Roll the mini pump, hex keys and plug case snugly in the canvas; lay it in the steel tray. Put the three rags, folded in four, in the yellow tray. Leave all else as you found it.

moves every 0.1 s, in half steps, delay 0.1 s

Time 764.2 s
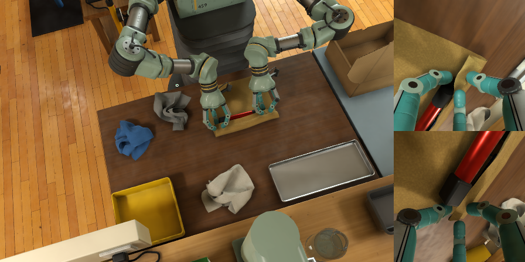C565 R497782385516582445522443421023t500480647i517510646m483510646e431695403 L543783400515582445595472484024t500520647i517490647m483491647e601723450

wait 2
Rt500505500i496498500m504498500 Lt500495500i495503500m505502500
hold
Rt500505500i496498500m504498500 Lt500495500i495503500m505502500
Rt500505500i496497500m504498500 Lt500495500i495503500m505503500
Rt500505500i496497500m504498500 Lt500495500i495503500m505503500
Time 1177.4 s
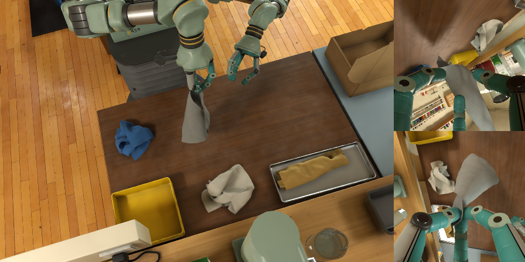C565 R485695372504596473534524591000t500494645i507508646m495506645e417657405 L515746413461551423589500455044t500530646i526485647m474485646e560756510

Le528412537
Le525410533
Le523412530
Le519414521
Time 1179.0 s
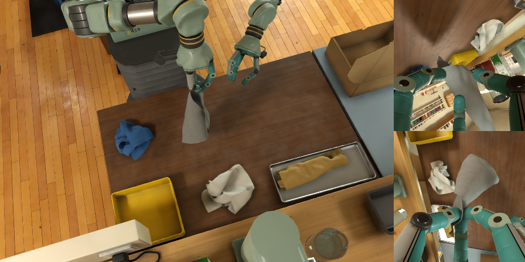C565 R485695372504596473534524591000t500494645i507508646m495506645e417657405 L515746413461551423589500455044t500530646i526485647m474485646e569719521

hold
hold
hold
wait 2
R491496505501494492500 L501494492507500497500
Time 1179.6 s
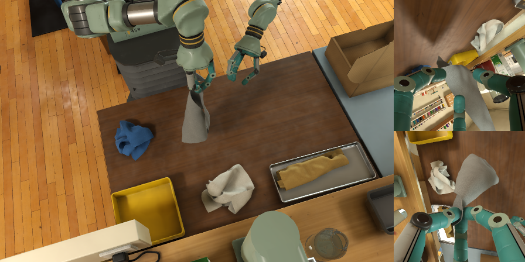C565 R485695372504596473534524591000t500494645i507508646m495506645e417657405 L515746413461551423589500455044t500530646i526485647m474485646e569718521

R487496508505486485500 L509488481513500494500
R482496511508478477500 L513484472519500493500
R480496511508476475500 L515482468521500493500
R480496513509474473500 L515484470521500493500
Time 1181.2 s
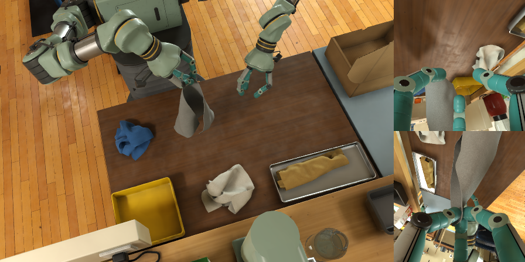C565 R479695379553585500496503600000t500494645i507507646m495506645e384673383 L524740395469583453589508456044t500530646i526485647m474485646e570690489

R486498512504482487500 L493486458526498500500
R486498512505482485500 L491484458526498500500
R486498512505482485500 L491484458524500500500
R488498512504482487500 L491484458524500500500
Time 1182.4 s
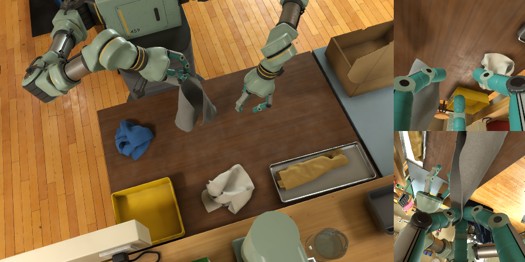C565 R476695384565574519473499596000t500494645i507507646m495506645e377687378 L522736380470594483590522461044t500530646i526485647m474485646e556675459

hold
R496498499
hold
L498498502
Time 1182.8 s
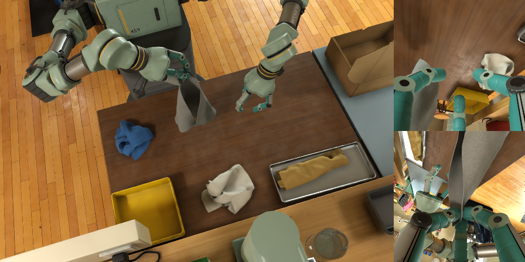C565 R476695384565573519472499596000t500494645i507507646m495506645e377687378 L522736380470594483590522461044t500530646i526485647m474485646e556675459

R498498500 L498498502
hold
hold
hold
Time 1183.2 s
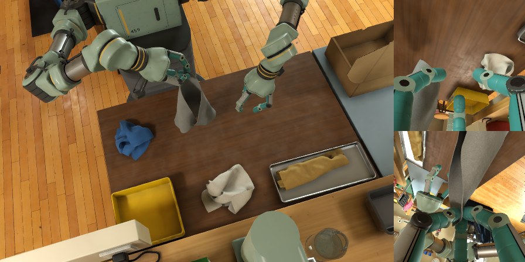C565 R476695383565573519472499596000t500494645i507507646m495506645e377687378 L522736380470594483590522461044t500530646i526485647m474485646e556675459

hold
hold
hold
hold
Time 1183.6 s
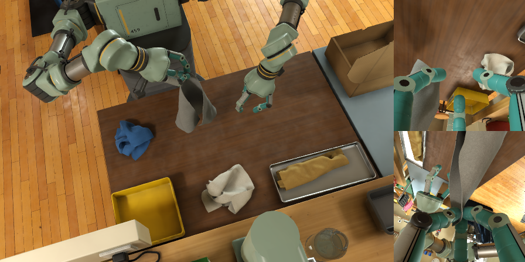C565 R476695383565573519472499596000t500494645i507507646m495506645e377687378 L522736379470594483590522462044t500530646i526485647m474485646e556675459

hold
hold
hold
hold
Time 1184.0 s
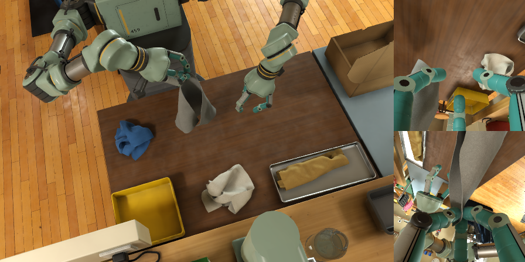C565 R476695383565573519472499596000t500494645i507507646m495506645e377687378 L522736380470594483590522461044t500530646i526485647m474485646e556675459

hold
hold
hold
hold
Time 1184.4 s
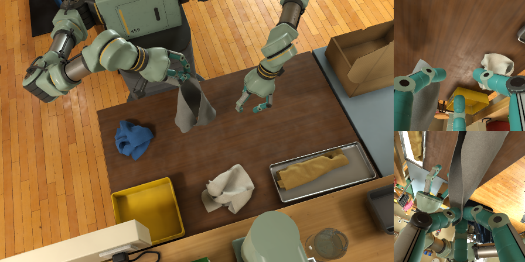C565 R476695383565573519472499596000t500494645i507507646m495506645e377687378 L522736380470594483590522461044t500530646i526485647m474485646e556675459

R496498501493500493500
R496498499488498488500
R496498499483498483500
R496498499481498483500
R496498499481498481500
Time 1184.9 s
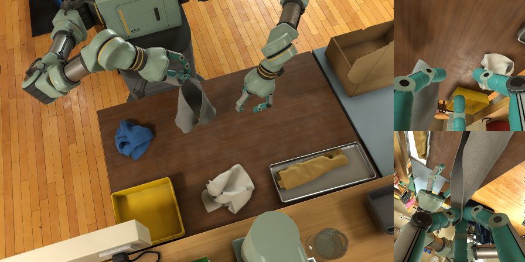C565 R476695383568571516472505596000t500494645i507507646m495506645e375689377 L522736380470594483590522461044t500530646i526485647m474485646e556675459

R496498499481498481500
R496498499481498481500
R496498499481498481500
R496498499481498481500
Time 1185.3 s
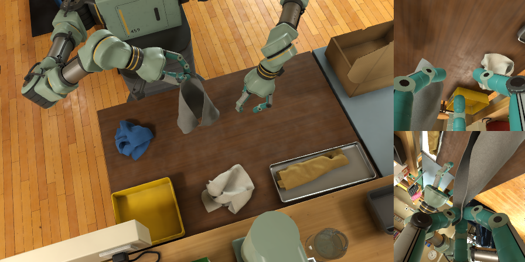C565 R476695383575566510472518594000t500494645i507507646m495506645e373694376 L522736380470594483590522461044t500530646i526485647m474485646e556675459

R496500499481496481500
R496500499481496481500
R498500500481498481500
R498498500486498486500
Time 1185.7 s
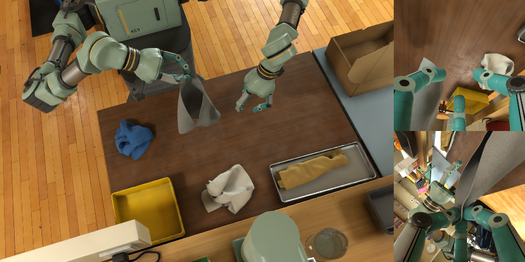C565 R476695382581558505473530591000t500494645i508507646m495506645e370699375 L522736380470594483590522461044t500530646i526485647m474485646e556675459

R498498502
hold
hold
hold
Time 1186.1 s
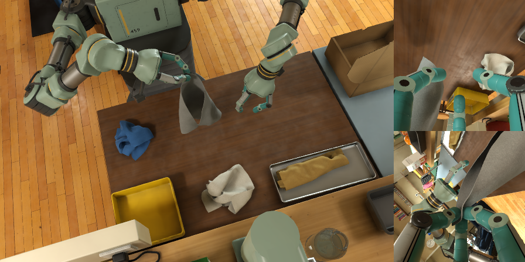C565 R476695382584554502474537589000t500494645i508507646m495506645e369703375 L522736379470594483590522462044t500530646i526485647m474485646e556675459

hold
hold
R497498504
hold
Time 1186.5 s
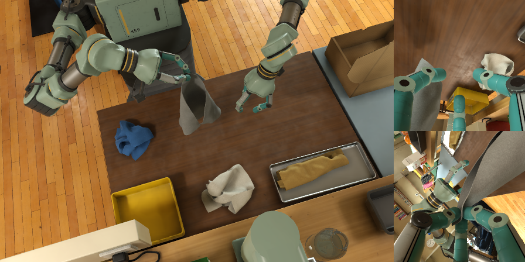C565 R476695382584553502474537589000t500494645i508507646m495506645e369703375 L522736380470594483590522461044t500530646i526485647m474485646e556675459

hold
hold
hold
hold
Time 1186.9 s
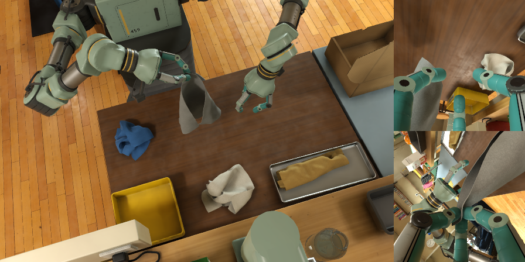C565 R476695382584553502474537589000t500494645i508507646m495506645e369703375 L522736380470594483590522461044t500530646i526485647m474485646e556675459

hold
hold
hold
hold
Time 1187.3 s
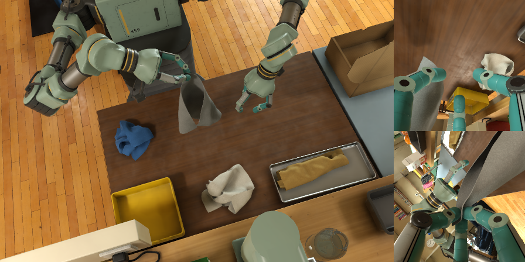C565 R476695382584554502474537589000t500494645i508507646m495506645e369703375 L522736379470594483590522461044t500530646i526485647m474485646e556675459

hold
hold
hold
hold
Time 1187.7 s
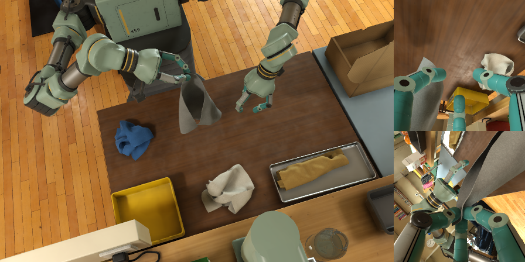C565 R476695382584554502474537589000t500494645i508507646m495506645e369703375 L522736379470594483590522461044t500530646i526485647m474485646e556675459

hold
hold
hold
hold
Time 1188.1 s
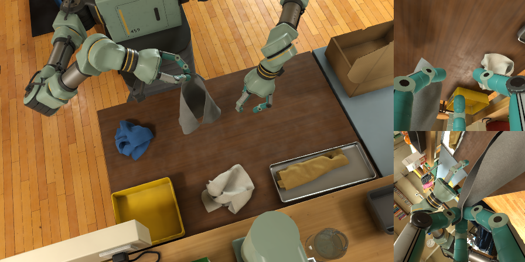C565 R476695382584554502474537589000t500494645i508507646m495506645e369703375 L522736379470594483590522461044t500530646i526485647m474485646e556675459

hold
hold
hold
hold
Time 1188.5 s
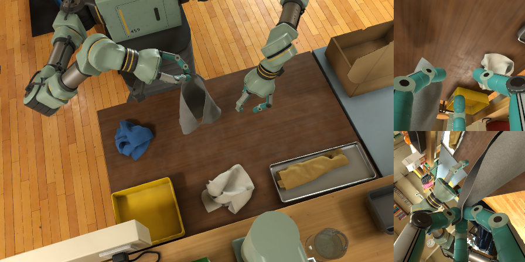C565 R476695382584554502474537589000t500494645i508507646m495506645e369703375 L522736379470594483590522461044t500530646i526485647m474485646e556675459

hold
hold
hold
hold
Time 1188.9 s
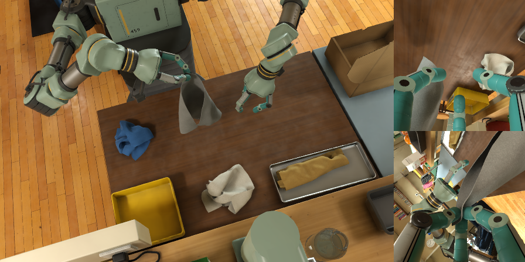C565 R476695382584554502474537589000t500494645i508507646m495506645e369703375 L522736379470594483590522461044t500530646i526485647m474485646e556675459

hold
hold
hold
L500496502
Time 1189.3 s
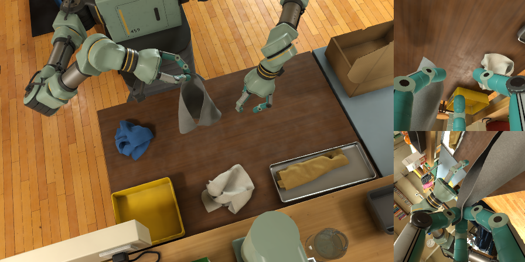C565 R476695382584554502474537589000t500494645i508507646m495506645e369703375 L522736379470594483590522461044t500530646i526485647m474485646e556675459

L505494505500498498500
L515490507498496498500
L524486512499496496500
L535482518497494495500e503488521
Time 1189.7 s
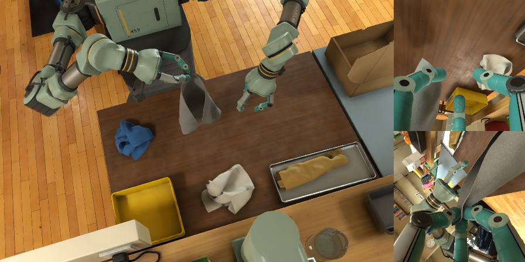C565 R476695382584553502474537589000t500494645i508507646m495506645e369703375 L523735380471594482590521462044t500530646i526485647m474485646e556675459

L543478521497494493500e504484527
L552474527495492491500e504480535
L561472533495492491500e508482540
L569470538496490489500e508482548
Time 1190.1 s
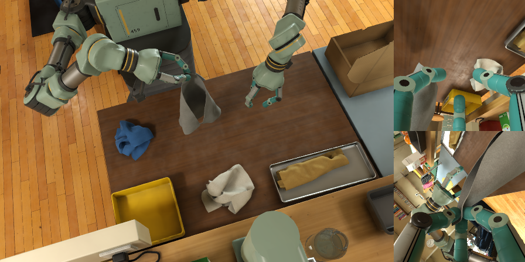C565 R476695382584553502474537589000t500494645i508507646m495506645e369703375 L531732383474594479592517465044t500530646i526485647m474485646e557673464

L576468545495488491500e509484554
L580466552495488491500e510484562
L583466559493486491500e511486569
L586468565493486491500e510490573
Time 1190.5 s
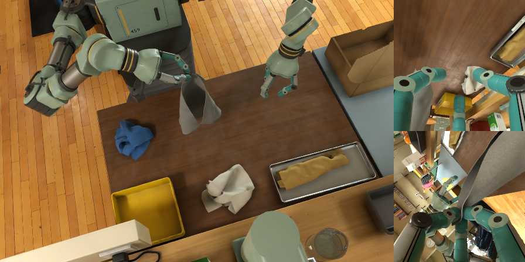C565 R476695382584553502474537589000t500494645i508507646m495506645e369703375 L543728389480595475595512470044t500530646i526485647m474485646e559670473

L587470571493484491500e509494579
L586476577495484493500e511502581
L585480583495484495500e510506583
L581486587494486499500e512514585
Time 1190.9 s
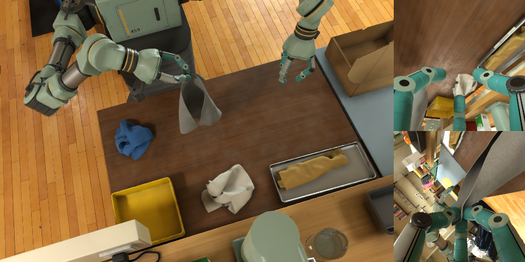C565 R476695382584553502474537589000t500494645i508507646m495506645e369703375 L557724400486595470597508478044t500530646i526485647m474485646e561669486

L577494588494488501500e512522585
L568504589493488503500e512532583
L560514587493490505500e511538579
L551524584495492507500e512548575
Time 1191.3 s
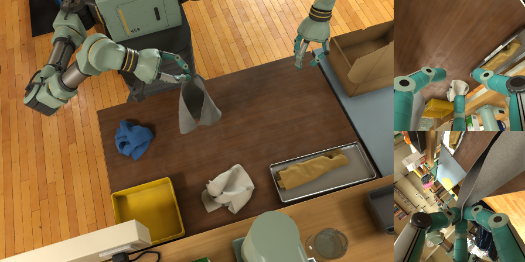C565 R476695382584553502474537589000t500494645i508507646m495506645e369703375 L569724413487593466599508485044t500530646i526485647m474485646e563673501

L540532576494494509500e513556567
L529540568494498509500e512562559
L519548558494500511500e514570549
L508552546494504511500e513574541
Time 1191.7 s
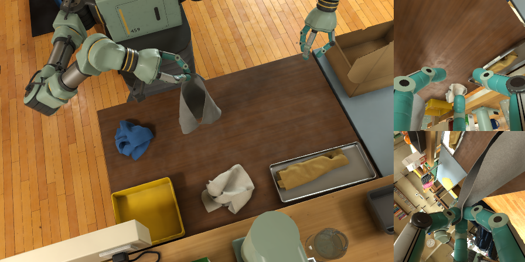C565 R476695382584553502474537589000t500494645i508507646m495506645e369703375 L576729424484591462598512487044t500530646i526485647m474485646e565681513

L498556534494508513500
L486558522492512513500e515580517
L476560508492516513500e515580507
L466558496492518513500e515580496
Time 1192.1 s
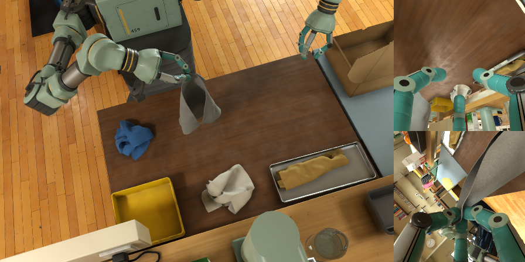C565 R476695382584553502474537589000t500494645i508507646m495506645e369703375 L576738429476588459597518483044t500530646i526485647m474485646e567693519

L458554485492522511500e517582483
L451550476492524509500e519580471
L447542467493528507500
L444534460493530505500
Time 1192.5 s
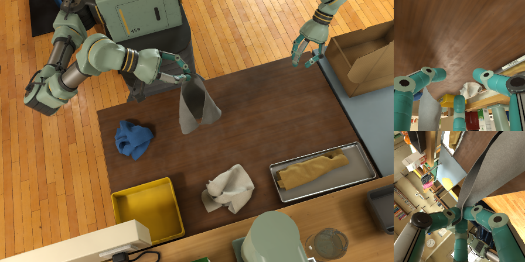C565 R476695382584554502474537589000t500494645i508507646m495506645e369703375 L570746427466585459593523471044t500530646i526485647m474485646e569704519

L443526454493532503500e516560442
Re502500500 L441518452494532501500e513550435
Re502500500 L442508448492532497500e511538433
L444500448493532495500e510530431
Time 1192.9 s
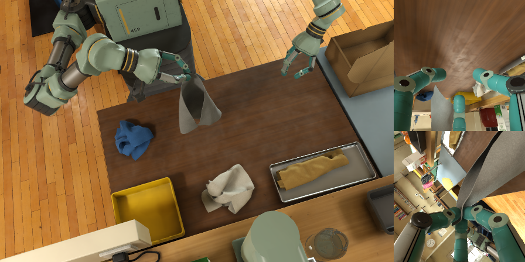C565 R476695382584554502474537589000t500494645i508507646m495506645e369703375 L562751420458583462586523455044t500530646i526485647m474485646e571713511

L446494448493530491500e508520426
L449488451496530489500e506510428
L453484454496530487500e504502428
L457480456494528485500e503494434
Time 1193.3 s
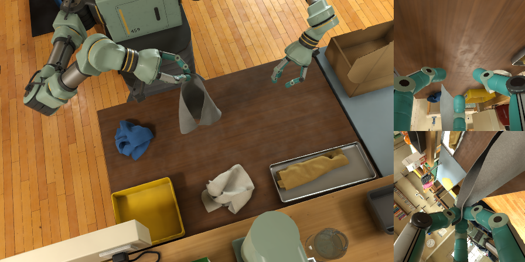C565 R476695382584554502474537589000t500494645i508507646m495506645e369703375 L553751412456583467579518441044t500530646i526485647m474485646e572717501

L460478459494526485500e501488435
L462476463496524485500e500486441
L465474468496522485500e499482445
L470476471496520485500e499480447
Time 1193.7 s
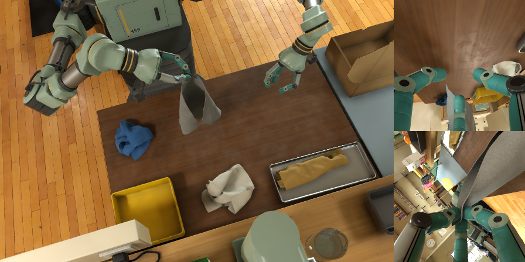C565 R476695382584554502474537589000t500494645i508507646m495506645e369703375 L548748405458586471571511430044t500530646i526485647m474485646e573715492

Re502502500 L474476475496520485500e496478453
L477476478498518486500e495476457
L481478481498514488500e496480465
L482478485498512489500e495480469
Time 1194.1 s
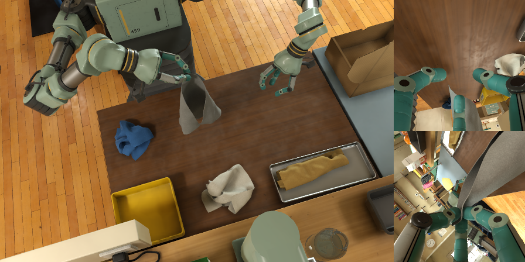C565 R476695382584554502474537589000t500494645i508507646m495506645e369703375 L544745401462589474563505423044t500530646i526485647m474485646e572712485

L486482487498510489500
L489486492
L491488494499506494500
hold
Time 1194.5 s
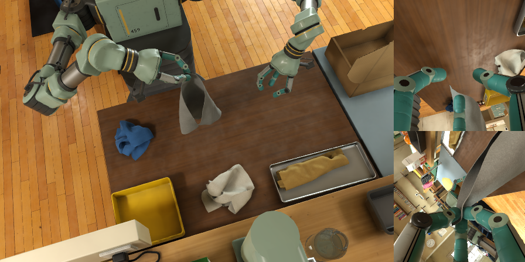C565 R476695382584554502474537589000t500494645i508507646m495506645e368703375 L542742399465590475560501420044t500530646i526485647m474485646e572709481

L496494499
hold
hold
R501496494
R506494487
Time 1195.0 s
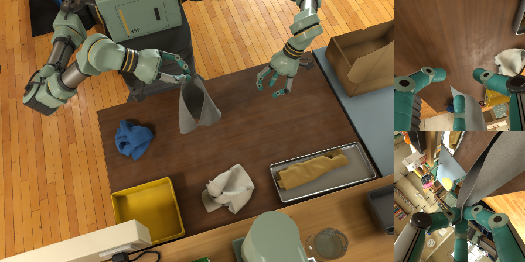C565 R476695382584554502474537589000t500494645i508507646m495506645e368702375 L542742399465591475558500419044t500530646i526485647m474485646e571709480

R510494479
R512494476
R513494474
R514494474500502500500
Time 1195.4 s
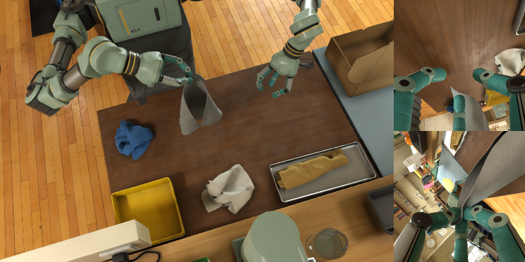C565 R478694379584554502474537589000t500494645i508507646m495506645e370703375 L542742399465591475559500419044t500530646i526485647m474485646e571709480

R518494466501508504500
R522494455503516509500
R523494445504520513500
R526494442506524515500
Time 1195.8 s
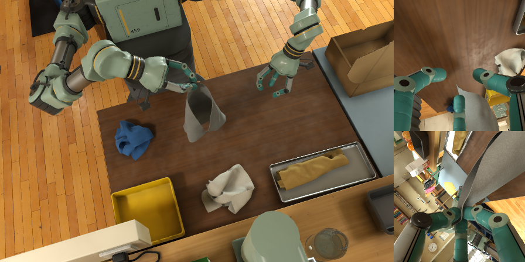C565 R481694373583556499477535591000t500494645i508507646m495506645e374701375 L542742399465591475559500419044t500530646i526485647m474485646e571709480

R526494442506524515500
R526494442506524515500
R526494442506524515500
R526494442507524517500
